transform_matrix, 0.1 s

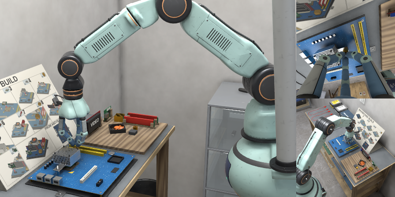R 540 190 79, 0 0 -100, -80 -60 0, 3, tips 0 -9 146, 8 6 147, -9 4 147. Base. Camera 3 1193 605, 27 -91 -32, -96 -28 0
matrix: 0.598 -0.802 0.002 0.540 -0.802 -0.598 0.003 0.190 -0.001 -0.004 -1.000 0.079; gripper: 0.003; thumb: 0.000 -0.009 0.146; index: 0.008 0.006 0.147; middle: -0.009 0.004 0.147
base: 0.000 0.000 0.000

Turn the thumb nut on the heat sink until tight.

matrix: 0.625 -0.780 0.009 0.541 -0.780 -0.625 -0.002 0.189 0.007 -0.006 -1.000 0.076; gripper: 0.006; thumb: 0.000 -0.011 0.147; index: 0.009 0.005 0.147; middle: -0.010 0.005 0.147
